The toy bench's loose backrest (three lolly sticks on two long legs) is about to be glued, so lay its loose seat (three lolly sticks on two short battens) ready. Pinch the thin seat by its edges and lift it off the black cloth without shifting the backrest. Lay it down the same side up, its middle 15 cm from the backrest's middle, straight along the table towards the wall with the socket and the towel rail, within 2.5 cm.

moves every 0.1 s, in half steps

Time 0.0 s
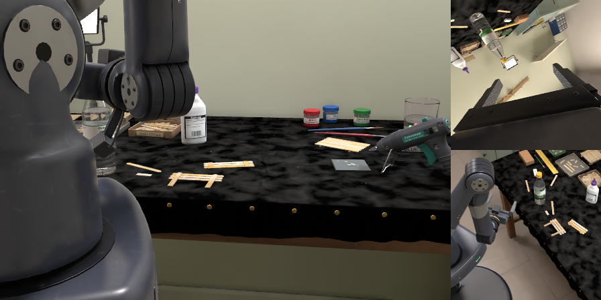C517 R446529435438507578422480440110e487441396

R500498498500500500495
R503502505499498496500
R511508518496494487490
R519516533492488474500
R526520544489484466495
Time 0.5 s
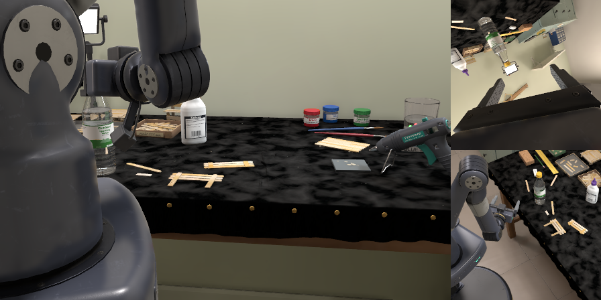C517 R448531440435519573424488436095e485437392

R533524553486482461500
R536528558484480457494
R537528562484478455500
R541528565485478453495
R541528563485480453500
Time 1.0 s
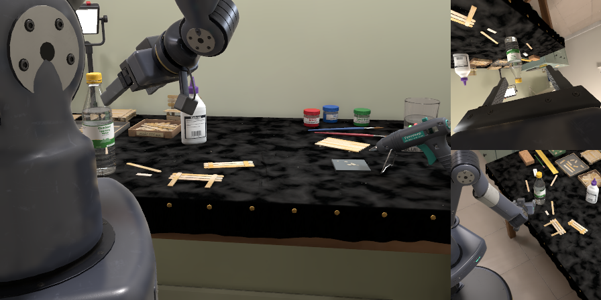C517 R459539458437555554438507422083e479433388

R540528560487480454494
R542528561487480454500
R543528561485480453495
R542528561484480455500
R542530561484478455494
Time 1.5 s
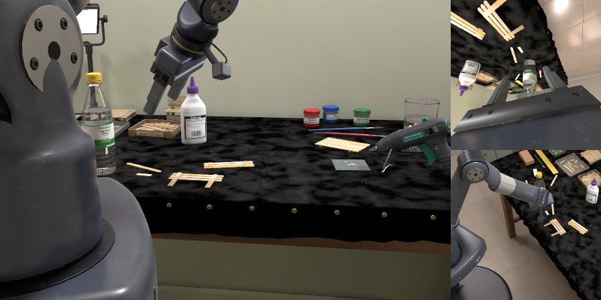C517 R470547476459585534461517410068e476437396

R544530559485478453500
R546530559485478453495
R546532559485480453500
R546534559485480453494
R546536557485478453500
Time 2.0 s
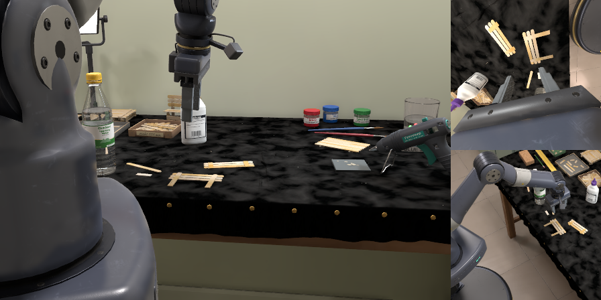C517 R482557493495599515488514402055e472451412

R547538553485478453495
R546540547486480456500
R543544539486480459500
R536544530487482466500
R528538518492486473500
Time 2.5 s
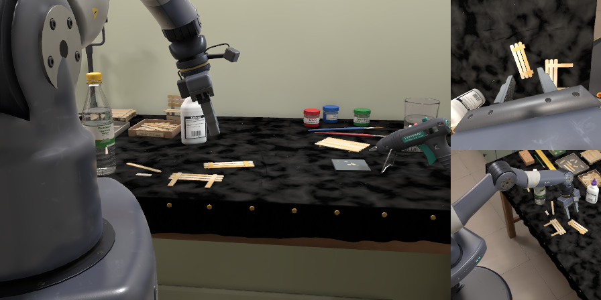C517 R494568505530595505509502400050e468472426

R521530509495492481500
R512522502
R506512499
R504504499
R500502498
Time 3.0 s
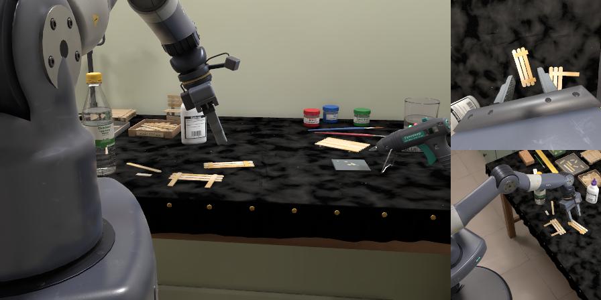C517 R496573506535594504511500401050e468478428

hold
hold
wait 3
R501496496
hold
hold
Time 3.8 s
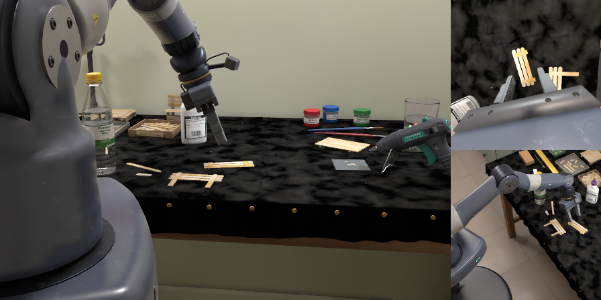C517 R496572505535594504511500401050e468478428

hold
R506508501
R512518504
R518528505
R519532507
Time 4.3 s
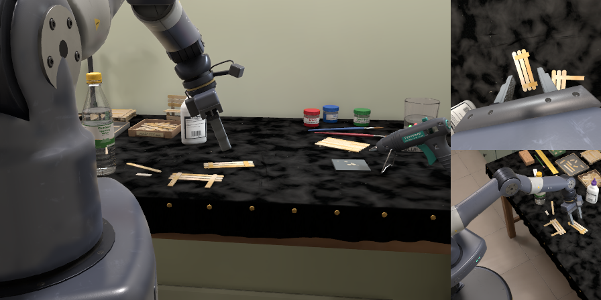C517 R499577507535594503511500401050e469482429

R519538507
R516538504
R510532503
R504526501
R502518500
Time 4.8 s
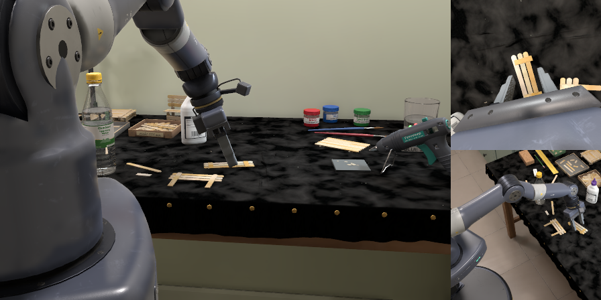C517 R502587508535594503511500401050e471491432

R502512500
R500506498
R498504498
hold
hold
R500504498500500500484
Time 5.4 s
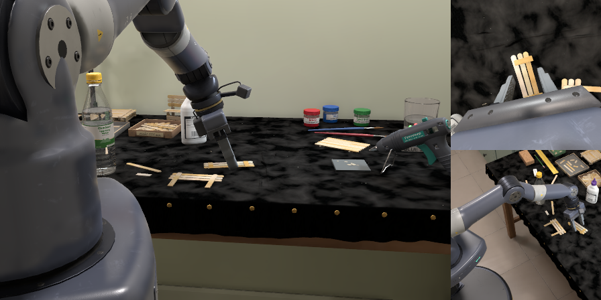C517 R502587508535593504511500401050e471493432

hold
R500502498
hold
R501502496500500500497
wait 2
R501492496
